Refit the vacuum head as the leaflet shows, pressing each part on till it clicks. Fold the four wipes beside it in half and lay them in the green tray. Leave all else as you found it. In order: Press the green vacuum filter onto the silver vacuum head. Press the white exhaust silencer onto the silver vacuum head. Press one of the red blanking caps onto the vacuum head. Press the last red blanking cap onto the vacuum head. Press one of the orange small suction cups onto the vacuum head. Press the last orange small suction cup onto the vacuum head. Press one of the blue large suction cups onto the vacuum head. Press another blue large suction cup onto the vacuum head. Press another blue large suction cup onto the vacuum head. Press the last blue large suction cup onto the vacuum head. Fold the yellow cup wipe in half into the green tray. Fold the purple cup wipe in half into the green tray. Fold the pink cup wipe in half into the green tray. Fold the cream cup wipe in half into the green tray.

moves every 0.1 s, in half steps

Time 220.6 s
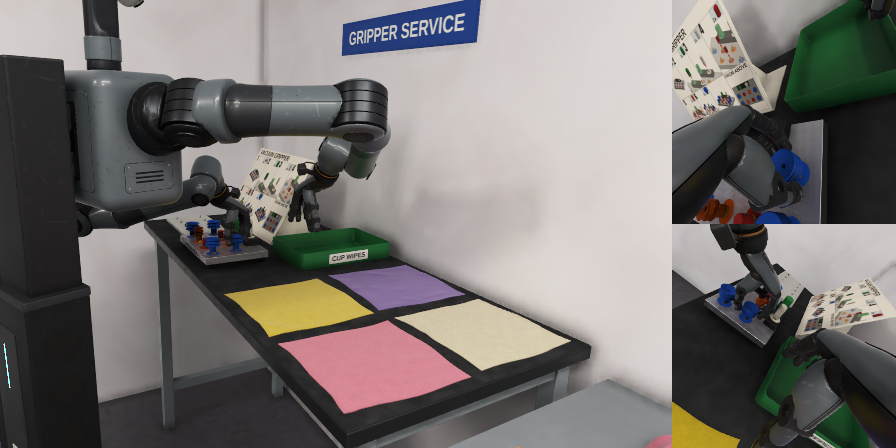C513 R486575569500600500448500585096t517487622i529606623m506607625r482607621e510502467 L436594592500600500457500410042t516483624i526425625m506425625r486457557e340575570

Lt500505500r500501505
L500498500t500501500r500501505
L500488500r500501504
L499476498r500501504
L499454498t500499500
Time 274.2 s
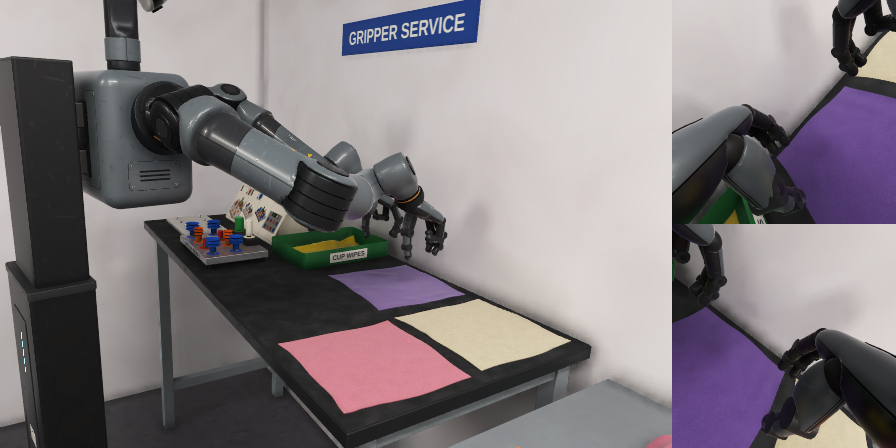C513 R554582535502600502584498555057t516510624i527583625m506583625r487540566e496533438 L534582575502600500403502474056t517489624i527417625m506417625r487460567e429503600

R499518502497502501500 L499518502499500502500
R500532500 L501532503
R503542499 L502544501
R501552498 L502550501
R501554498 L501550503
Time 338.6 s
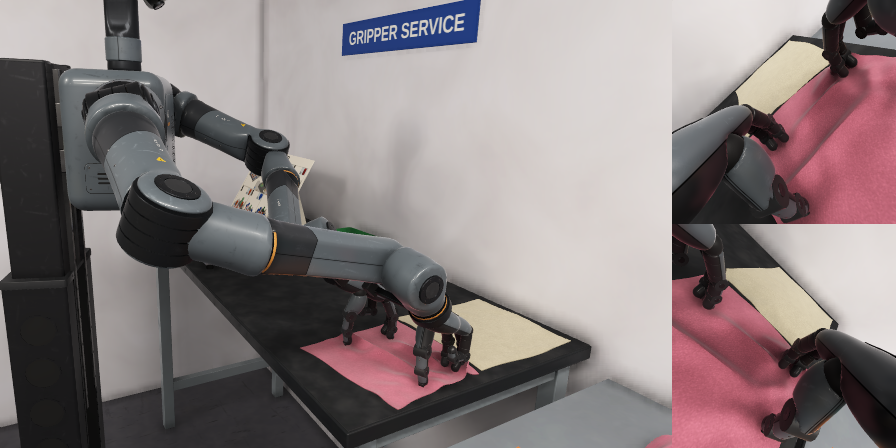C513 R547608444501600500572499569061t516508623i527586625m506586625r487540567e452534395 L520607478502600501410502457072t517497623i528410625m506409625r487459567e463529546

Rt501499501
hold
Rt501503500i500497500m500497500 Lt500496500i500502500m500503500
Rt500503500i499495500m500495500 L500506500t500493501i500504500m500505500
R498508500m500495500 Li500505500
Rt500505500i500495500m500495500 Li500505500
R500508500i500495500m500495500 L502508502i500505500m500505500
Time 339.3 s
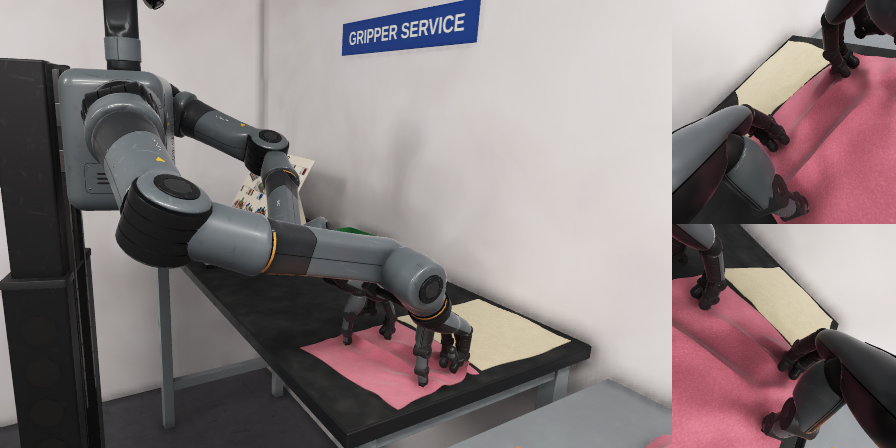C513 R547608444501600500573500569055t516509624i527581625m506581625r487540567e452534395 L520607478502600501410502457066t516495624i527415625m506412625r487459567e463529546

Ri500495500m500495500 Li500505500m500505500
Rt501505500i500495500m500495500 Li500505500
Ri500495500m500495500 Lt500496500i500505500m500505500
Ri500495500m500495500 Lt501500500i500505500m500505500
Rt500506500i500495500m500495500 Li500505500m500505500
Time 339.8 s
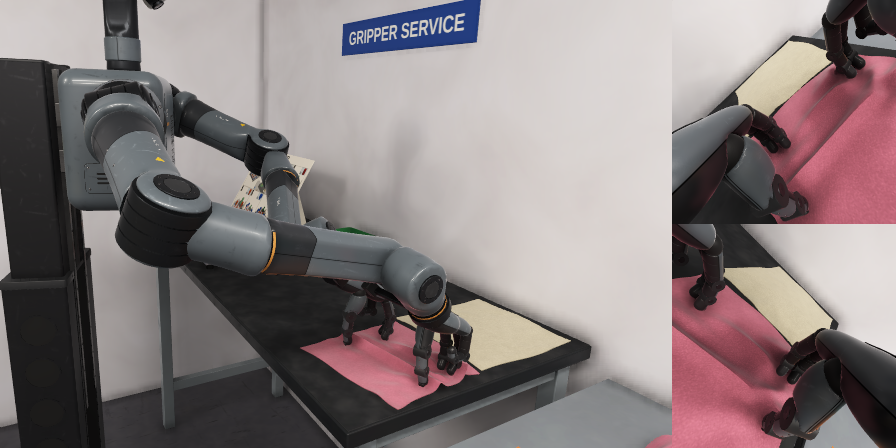C513 R547608444500600500573500569047t517510624i526573625m506573625r487540567e452534395 L520607478502600501410502457062t516496624i526421625m506414625r487459567e463529546

Ri500495500m500495500 Li500505500m500505500
Rt500502500i500495500m500495500 Li500505500m500505500
Ri500495500m500495500 Lt500499500i499506500m500505500
Ri500495500m500494500 Lm500505500
Ri500495500m500494500 Li499507500m500505500
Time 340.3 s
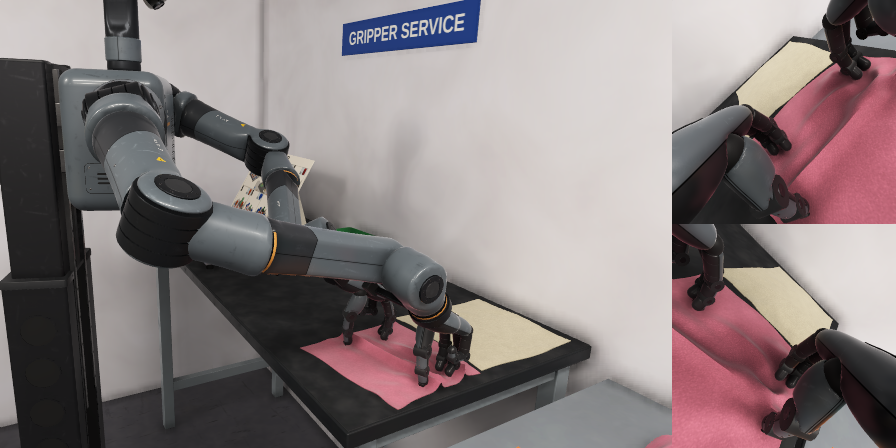C513 R547608444500600500573500569041t516509624i525566625m506567625r487540567e452534395 L521607478503600501410503457060t516498623i526424625m506418625r487459567e463529546

Ri499495500m500494500 Lm500505499
Ri499494500m500493499 Li500502499m500506499
Ri499494500m500499499 Lm500505500
Ri499494500 Lm500504500
Ri499494500 Li500501500m500504500
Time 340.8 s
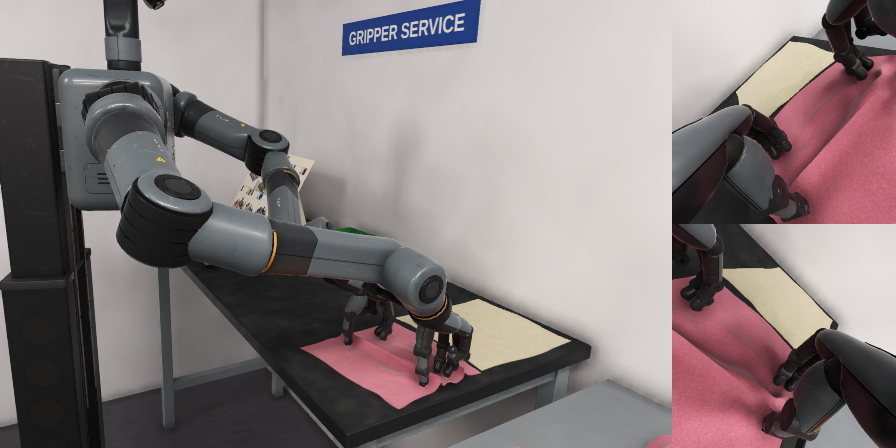C513 R547608444501600500572499569034t516510624i525558625m506563624r487540567e452534395 L520607478502600501410502457055t517497623i526426625m506425624r487459567e463529546

Ri499493499 Lm500505500
Ri499492499
Rt501506500i500495499m500499500 Lm500505500
Rt502520498i499491496m500493498r500500498 Lt500491500i500503499m500503499
Rt503533494i499486493m500487495r500500497 Lt501477499i499510498m500509497r500500497
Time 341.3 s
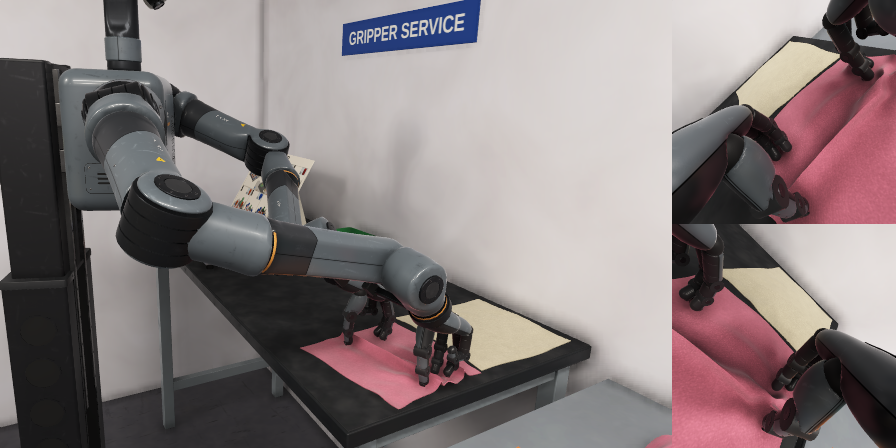C513 R547608444500600500573500569028t516511624i524550624m506562624r487540567e452534395 L521607478502600501410503457053t517497623i526427625m506428625r487459567e463529546

Rt504541489i499483492m500484493 Lt502464495i499516496m500515494
Rt503532489i499486494m500487494r500500497 Lt503461493i499517496m500516495r500500497
Rt503526491m500491497r500500497 L507508507500498500500t504465491i499514496m500514496r500500497
R504504502t503527490i499485493m500492498r500500497 Lt502480493i499512497m500512498r500500497
Rt503528489m500491497r500500497 Li499512498m500511498r500500497
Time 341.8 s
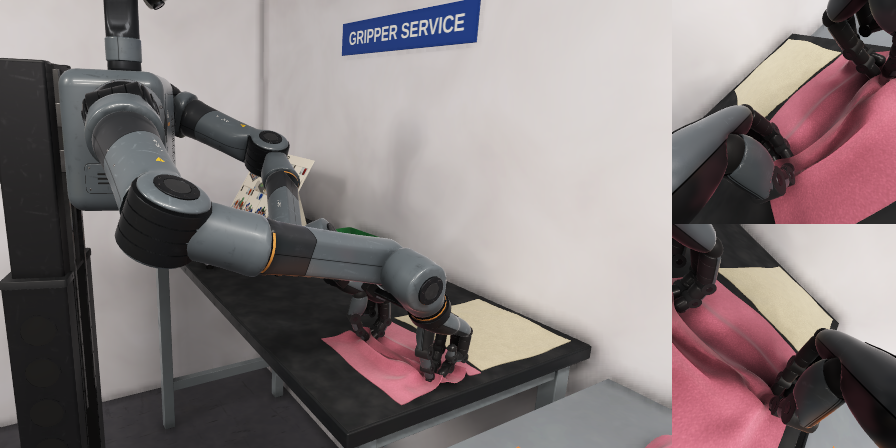C513 R547608444500600500573500569001t517529622i523545623m506548620r487540562e452534395 L520608478502600501410502457000t519460619i524445621m506446620r487459562e463529546

Rt503530488m500491496r500500497 Lt501487494i499513497m500511497r500500497
Rt504532488m500490496 Lt502484493i499514496m500512496
Rm500490495r500501498 Lt502481492i499515495m500512496r500499497
Rt504533487m500489494r500501498 Lt502479491i499516494m500513495
R500508500m500489494 Lt502477490i499517494m500513494
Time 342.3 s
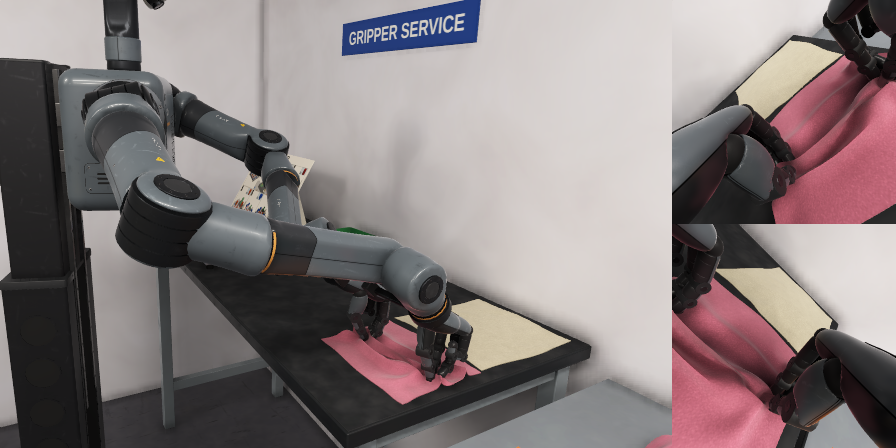C513 R547608444501600500572499569000t517529623i523545623m506546621r487541558e452534395 L521607478502600501410502457000t519463620i524448623m506451622r487459558e463529546

Rr500501499 Lt502476489i499518493m500514493r500499499
Lt502474489m500514493
Rt504533486r500502499 Li498518492m500514492r500499499
Rm500490494 Lt503472488i498518492m500514492
Li498519492m500515492
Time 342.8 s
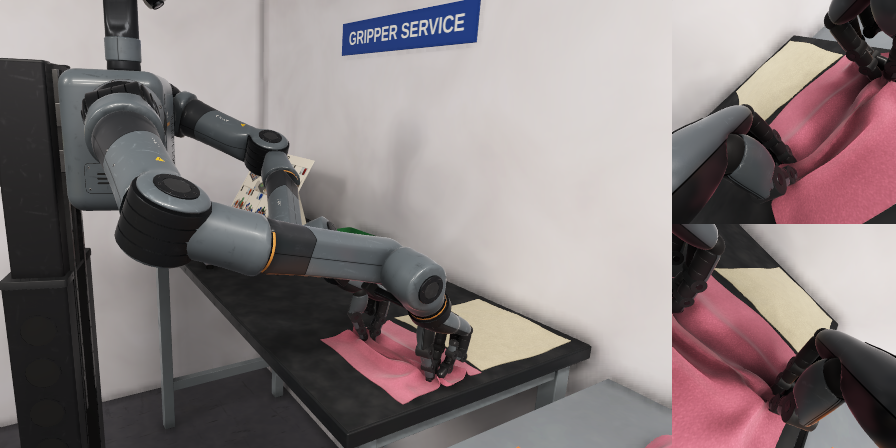C513 R547608444501600500572499569000t517529623i523545623m506544621r486543556e452534395 L521607478502600501410502457000t518465622i524450624m506453623r486457556e463529546

Lt503471487
Lt503470487i498520491
Lt503468486
Rt504534486 Lm500514491
hold
hold
Lt503468485
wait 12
R502506500 L496508498
R502504500 L496506498
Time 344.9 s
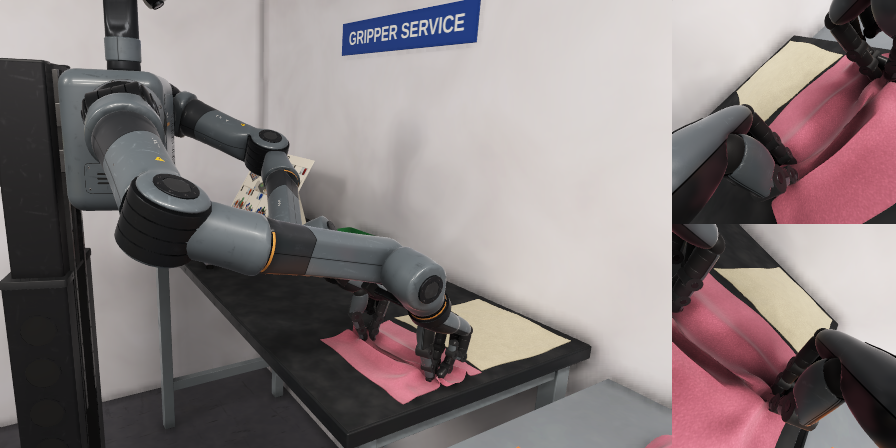C513 R547608444501600500572499569000t517529623i523546623m506544621r486543556e452533395 L521607478502600501410502457000t518465623i524451625m506454623r486457556e463529546

R502502502m500490494 L498504498
R502500502 L498502498
R500498500 L498498500
R500496500m500489493 L498496500
R500496500t504534485 L500494500
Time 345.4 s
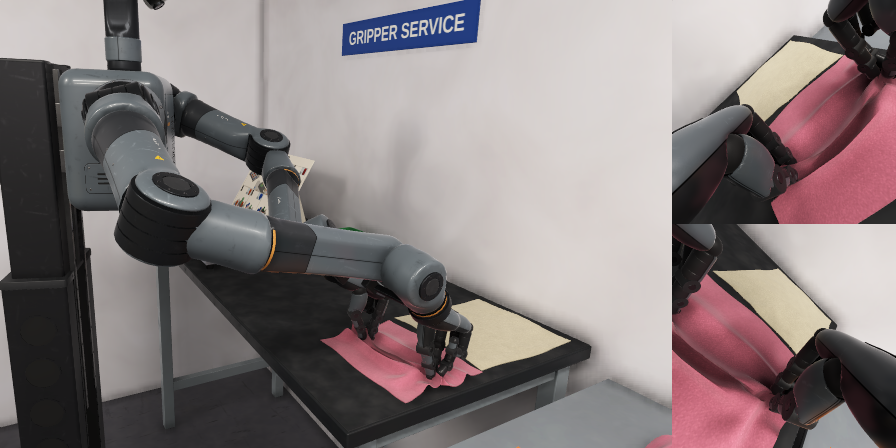C513 R547607444501600500572499569000t517530623i523546623m506543621r486543556e452533394 L520606478502600501410502457000t518465623i524451625m506454623r486457556e463529547

R500494500 L502492498
R500488500 L502488500
R500486500 L500484500
R500482500e503482494 L500482502
R500474502 L500478500e505482507
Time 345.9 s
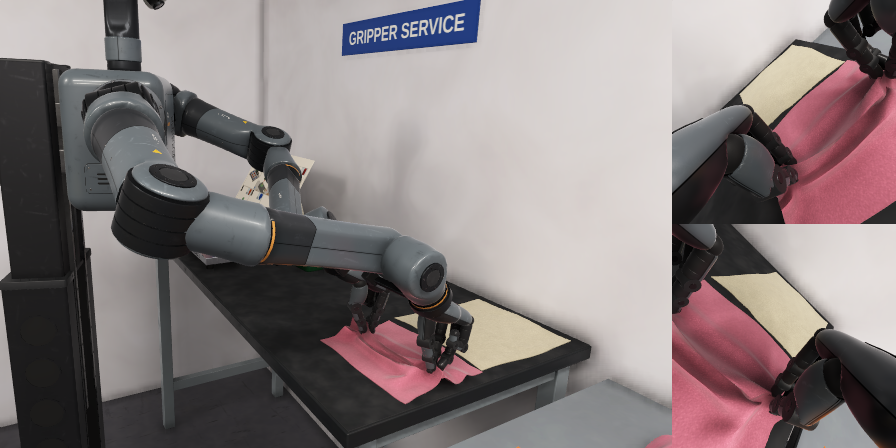C513 R547603444501600501573499569000t515528623i523543622m506543621r486543556e452530393 L520602478502600501410502457000t518465623i524451625m506454623r486457556e464527548

R502474502 L502474500
R504468502 L502472500
R500466502m500489493 L500470500
R498464500 L500468502
R498466502 L498466500
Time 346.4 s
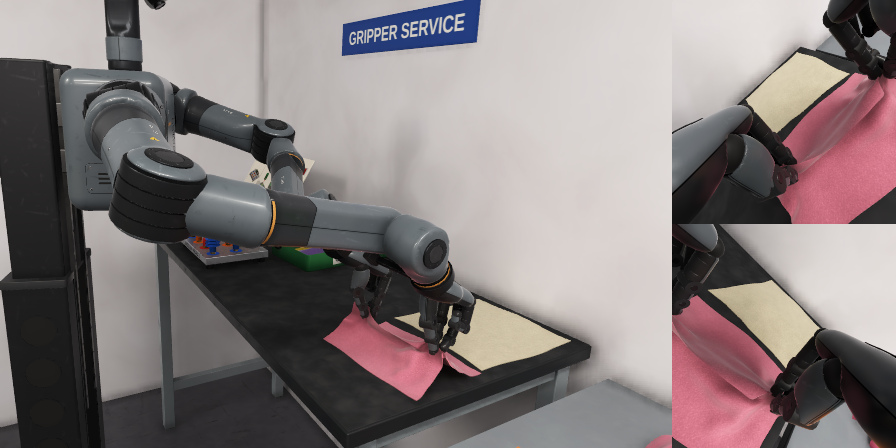C513 R547594444501600501573499569000t515529623i523543622m506544622r486543556e451526391 L520594478502600501410502457000t518465623i524451625m506454623r486457556e465523549

R500468500 L498468500
R500472500 L500472500
R500476500 L502478502
R500480500 L500482500
R500486500 L498486500
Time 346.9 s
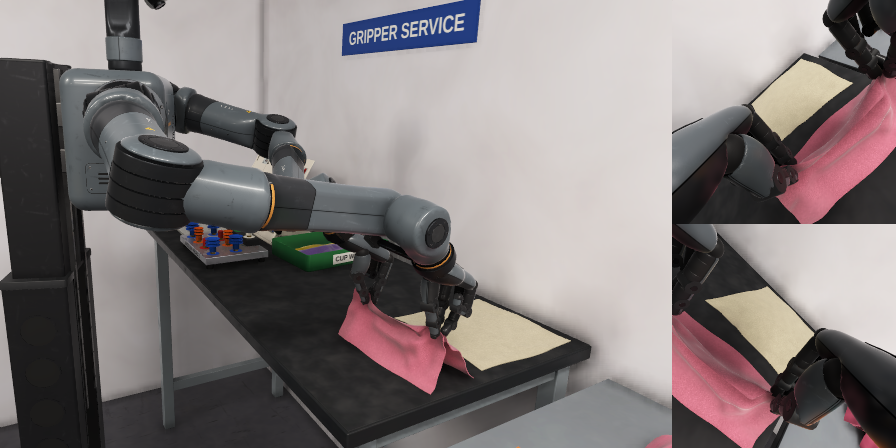C513 R547588444501600501573499569000t515529623i523543622m506544622r486543556e451522390 L520587478501600501410502457000t518465623i524451625m506454623r486457556e466520551

R500490500 L498492500e502490502
L500496500
hold
hold
hold
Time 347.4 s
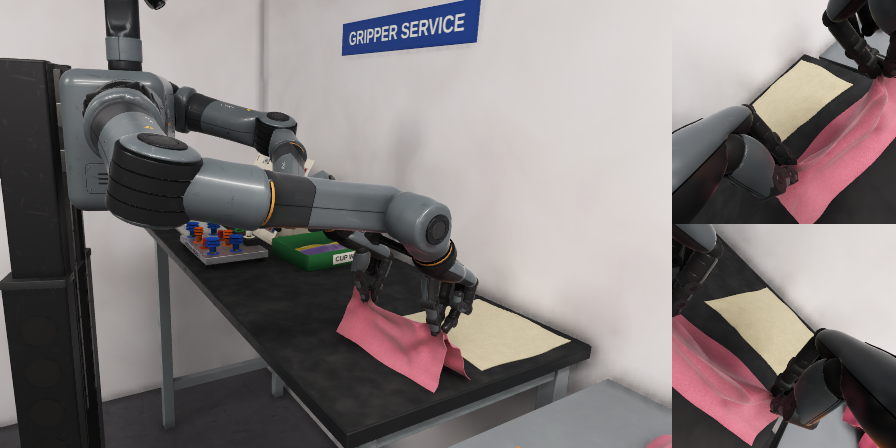C513 R547587444501600501573499569000t515529623i523543622m506544622r486543556e451521390 L520587478501600501410502457000t518465623i524451625m506454623r486457556e467518551

hold
hold
hold
L498500502
hold
hold
L500500500
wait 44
R500492502 L500492500
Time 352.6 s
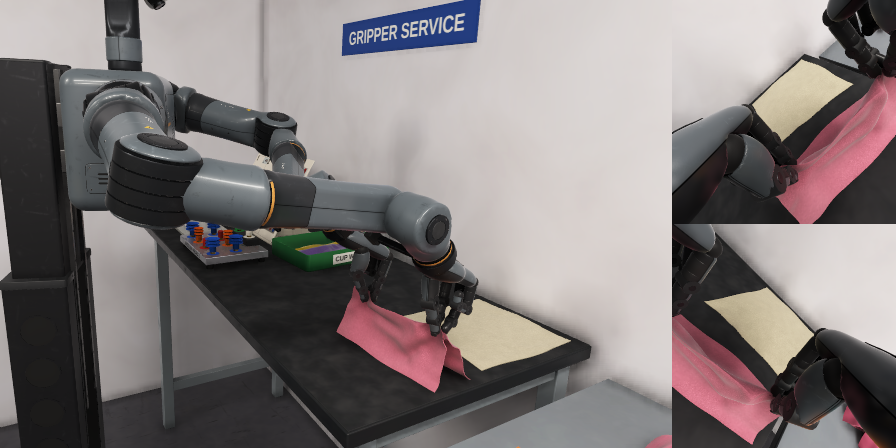C513 R547587444501600501573499569000t515529623i523543622m506544622r486543556e451521390 L520587478501600501410502457000t518465623i524451625m506454623r486457556e467519551

R502484504500498500500 L500484502
R504472504 L500472502500498498500
R503462506498496498500 L500462504500496498500
R507460511498494498500 L500460504498496500500
R510464517498494498500 L499464506498494500500
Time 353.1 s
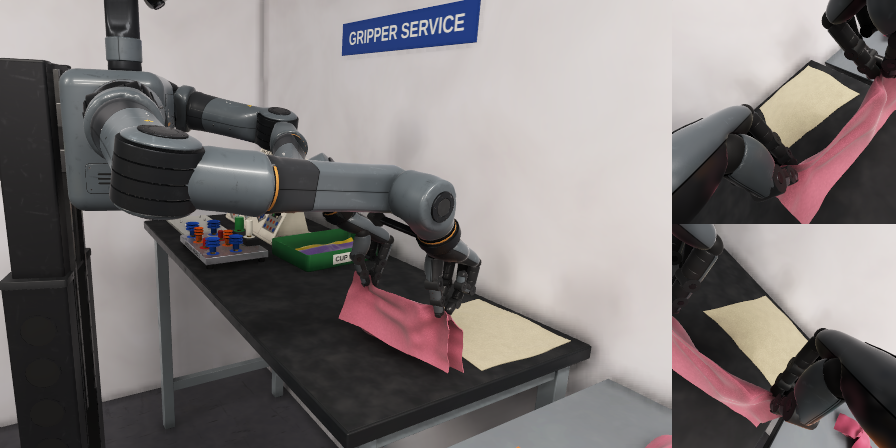C513 R549578446502600500570499571000t515529623i523543622m506544622r486543556e452519390 L520578478502600500411502454000t518465623i524451625m506454623r486457556e467516553

R516472524498488498500 L499472506498488496500
R519480528498482496500 L499480508499482494500
R521486532497478494500 L499486508496480496500e500492498
R522490537497478494500 L501490510496480496500
R524490541497478494500 L503492510497480494500
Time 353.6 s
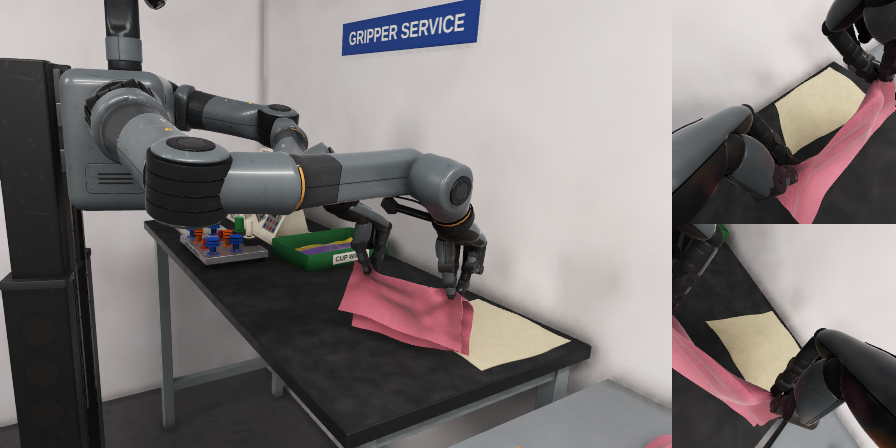C513 R555574454506600498556498583000t515529623i523543622m506544622r486543556e459522395 L521574481507600498420505440000t518465623i524451625m506454623r486457556e468514553

R522492541497478494500 L501492508497480494500
R522492541497480492500 L503492508499480494500
R522492541497480492500 L503492508499480494500
R520492540495478493500 L503494506497480494500
R520490540495478493500 L503494506496480496500
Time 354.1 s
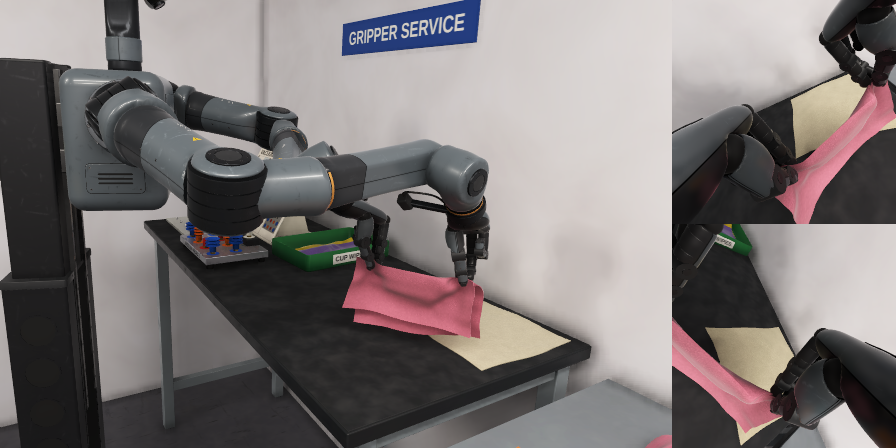C513 R561572465513599496538499592000t515529623i523543622m506544622r486543556e468526403 L522572483514599497433507426000t518465623i524451624m506454623r486457556e467515551

R518490542497478492500 L505492509496480496500
R518492542497478492500 L507492509497480494500
R516492540497480494500 L508492505497482494500e501484488
R514492536497482494500 L508492503497484494500e501476490
R509494527498486496500 L504494502498488496500e501478490
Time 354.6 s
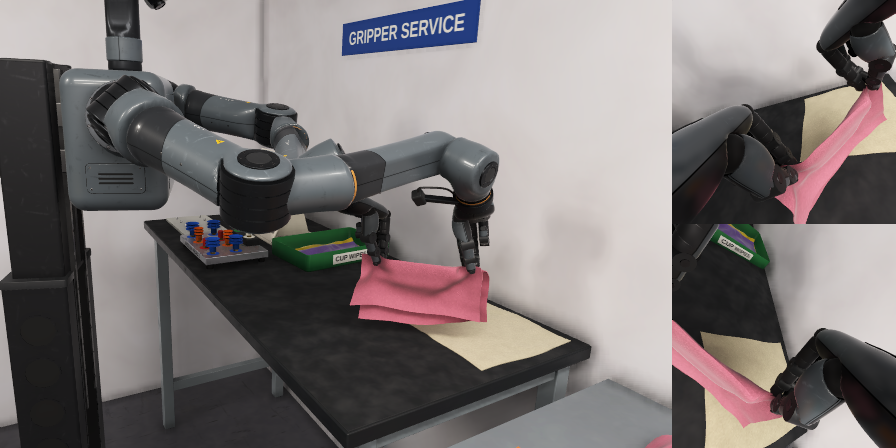C513 R566570475519598496521500598000t515530623i523543622m506544622r486543556e476527412 L524570484519598496446507416000t518465623i524451624m506454623r486457556e467513548

R506496517498490498500 L502496502498490498500
R503498508 Le500490496
hold
hold
hold
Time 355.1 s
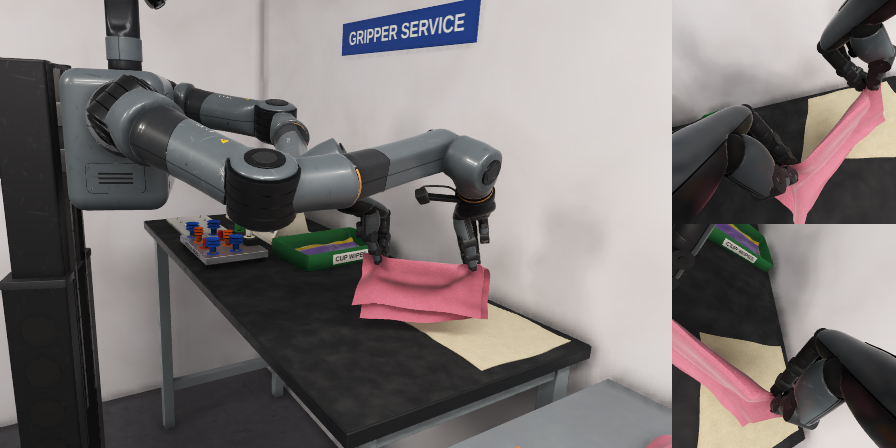C513 R567569477520598496517501599000t515530623i523543622m506544622r486543556e477527415 L524569484520598496450507414000t518465623i524451624m506454623r486457556e467511547

hold
B500500501
B500500506
B500500516
B500500528
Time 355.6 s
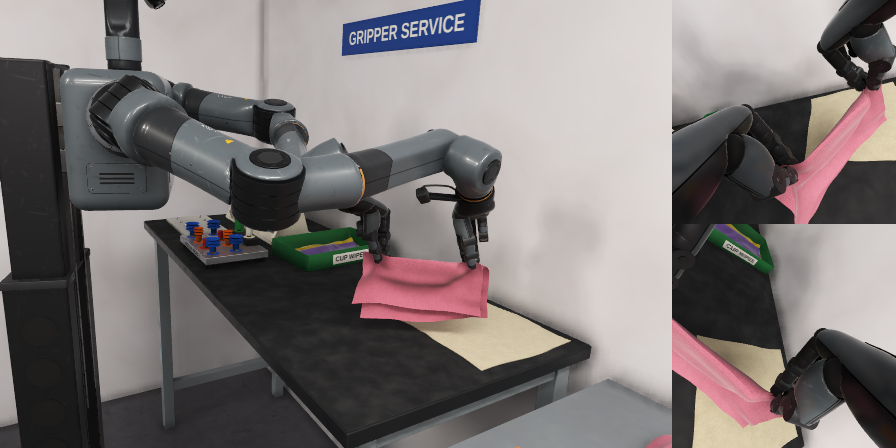C513 R567569480520598497515500599000t515530623i523543622m506544622r486543556e479527416 L525569486520598497451507413000t518465623i524451624m506454623r486457556e466511549

R499500506 L500500504 B500500540
R499500508 L501500506 B500500550
B500500559
R499498504 L499500504 B500500565
B500500571
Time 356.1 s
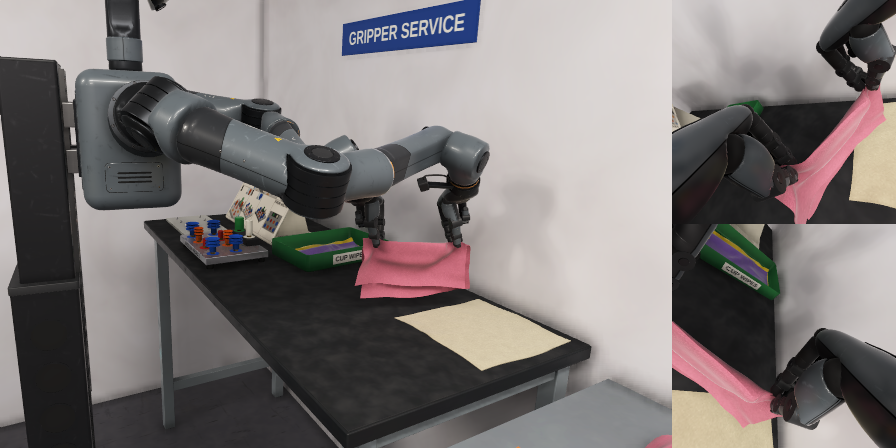C513 R568569521521598501494500600000t515530623i523543622m506544622r486543556e494527436 L525569518521598501471507404000t518465623i524451624m506454623r486457556e456511564

B500500575
R499500502 B500500578
B500500580
B500500580
R497498501 L497498501 B500500577
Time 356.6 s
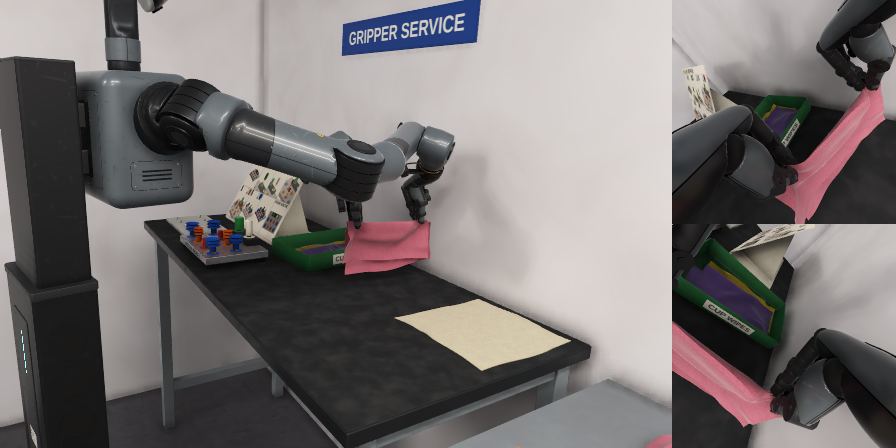C513 R555570573519598507465501594000t515530623i523543622m506544622r486543556e509527470 L515569557519598507500507400000t518465623i524451624m506454624r486457556e436511581

B500500572
B500500567
L500500497 B500500560
B500500551
R502500496 B500500541
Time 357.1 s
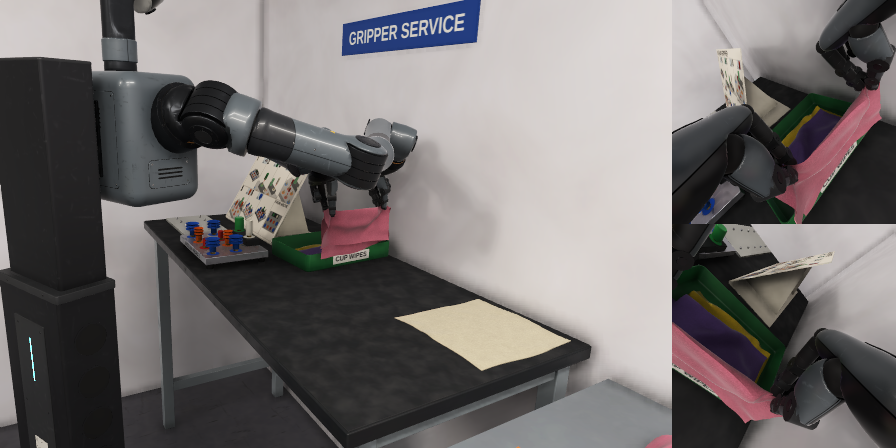C513 R535569609517598511445501583000t515530623i523543622m506544622r486543556e514527500 L499569585517598511523507403000t518465623i524451624m506454624r486457556e416511591

B500500530
L502498496 B500500519
R502498496 B500500508
L503500498
R503500498
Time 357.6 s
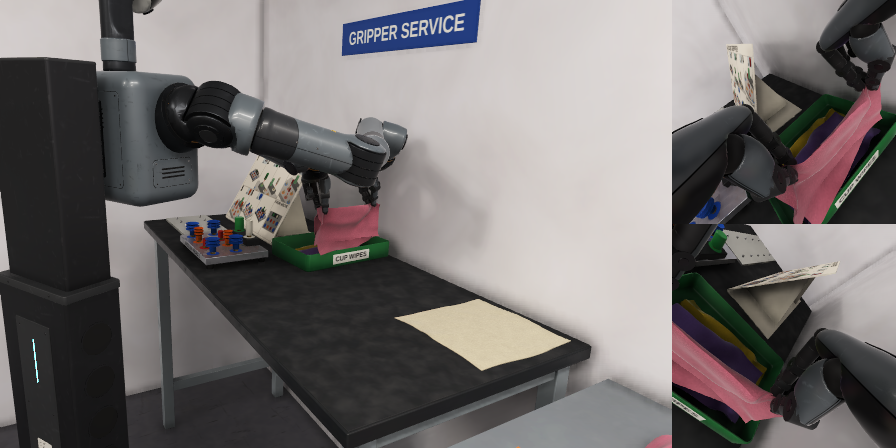C513 R530569616517598512440501580000t515530623i523543622m506544622r486543556e514527508 L495569590517598512528507404000t518465623i524451624m506454624r486457556e410511592

hold
hold
hold
hold
hold
